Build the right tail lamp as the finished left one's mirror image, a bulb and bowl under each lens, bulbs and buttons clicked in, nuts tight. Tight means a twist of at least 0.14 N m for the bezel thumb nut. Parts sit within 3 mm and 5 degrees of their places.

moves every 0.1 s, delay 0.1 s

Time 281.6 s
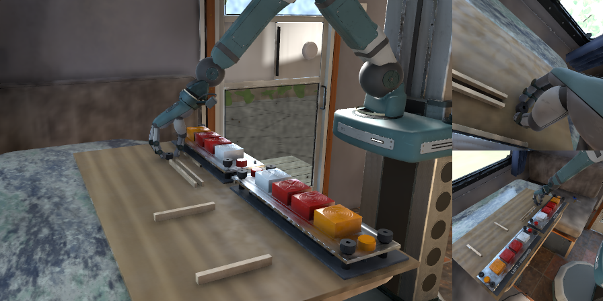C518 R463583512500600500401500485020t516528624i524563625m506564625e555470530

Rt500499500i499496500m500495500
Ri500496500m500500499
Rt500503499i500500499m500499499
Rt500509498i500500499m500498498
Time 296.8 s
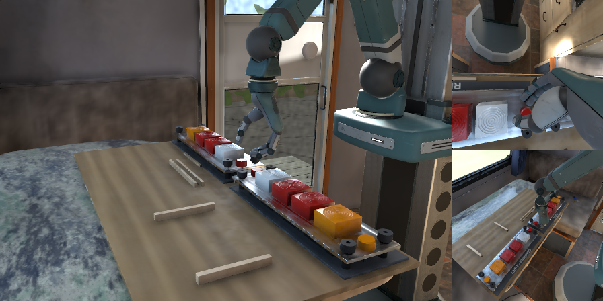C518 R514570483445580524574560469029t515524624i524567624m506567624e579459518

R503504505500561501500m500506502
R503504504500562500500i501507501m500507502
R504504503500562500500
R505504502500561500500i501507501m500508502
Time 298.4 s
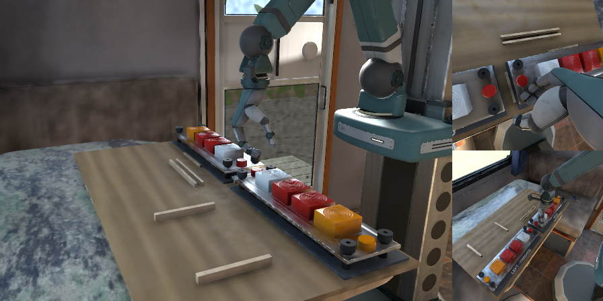C518 R522569479546580462438560550031t515524624i523569625m506570625e579458522

R496506496500561499500i502511501
R495506497500561499500m501511503
R495506498500560499500i502511501
R495506499500561499500
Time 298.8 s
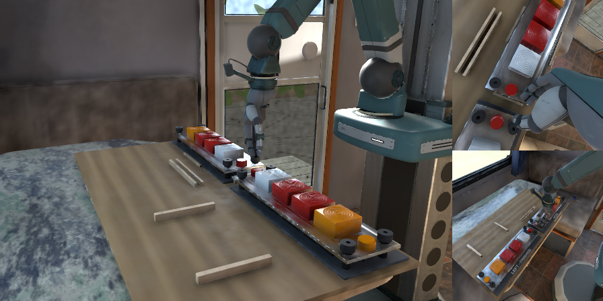C518 R518569477502580440497560580031t515524624i524570625m506570625e582457522

R495506501500561499500i502511501
R495505502500557500500
R497501501500537500500
R500496501500512500500
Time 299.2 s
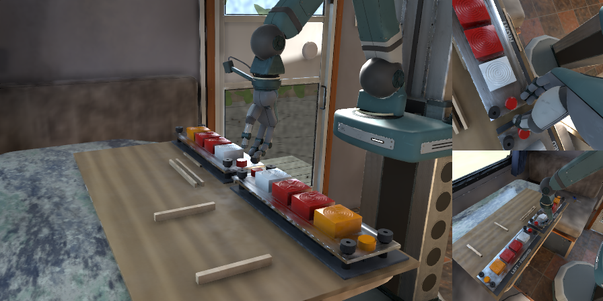C518 R514569478458580457555560558032t515524624i524571625m507571626e582457521

R502496500500480500500
R504499499500455500500i501505501m500505501
R504501498500442500500i500502501m500502500
R504501498500439500500i500499500m500500499
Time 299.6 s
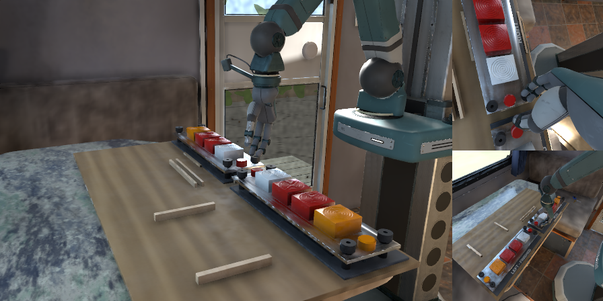C518 R516568477476580445532560573039t515523624i525578626m507578628e583456522

R504501499500439500500i500498500m500498499
R505501500500439500500i500497499m500494498
R504501501499439501500i499496499m500493498
R504500503499440501500i499495499
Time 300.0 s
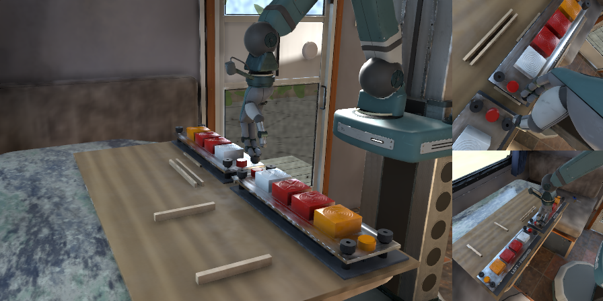C518 R520568477527580446466560572037t515523624i525575626m507574626e582457523

R504500504500440500500i499496500
R503500504500440500500
R501500504500440500500
R501500505500440500500
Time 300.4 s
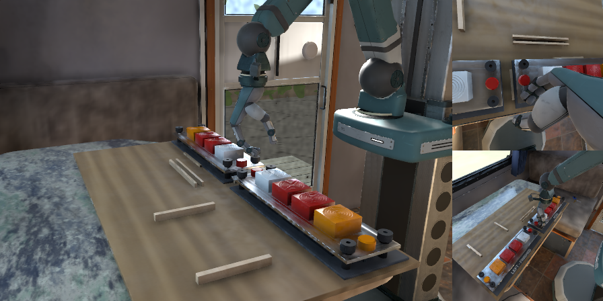C518 R522568480558580484423560521033t515523624i524571626m507571625e579458522

R500500505500440500500
R499500505500439500500
R497500504500440500500
R497501504500440500500
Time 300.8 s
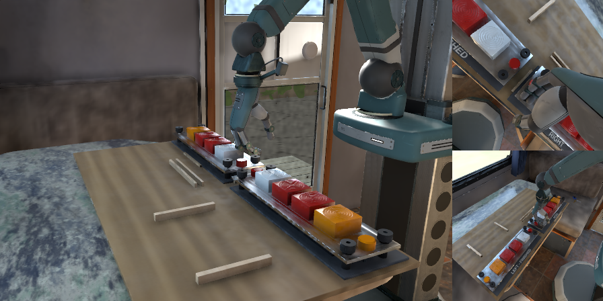C518 R522568484550580533434560456032t515523624i524571626m507571625e577459520

R496500503500439500500
R496500502500440500500
R495500501500440500500
R495500500500440500500
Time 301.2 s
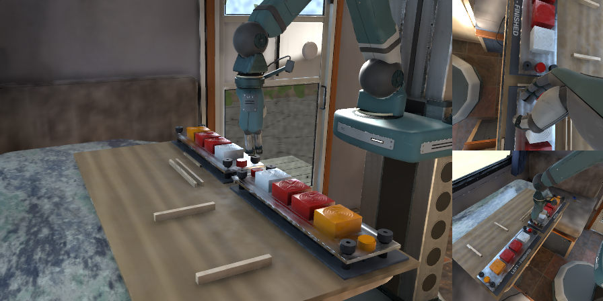C518 R519568486514580559482560422032t515523624i524571626m507571625e576460518

R495500499500440500500
R496500498500440500500
R496500497500440500500
R497500497500439500500
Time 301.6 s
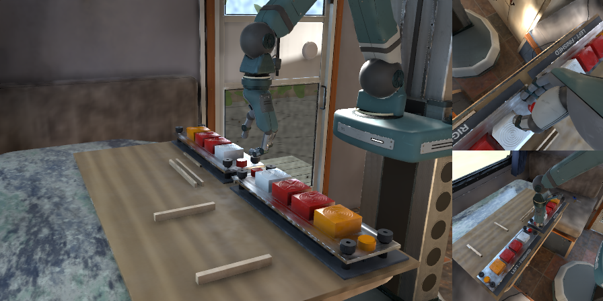C518 R515568485460580545553560440032t515523624i524571626m507571625e578459518

R498500496500439500500
R499500496500440500500
R500500496500440500500
R500500496500444500500
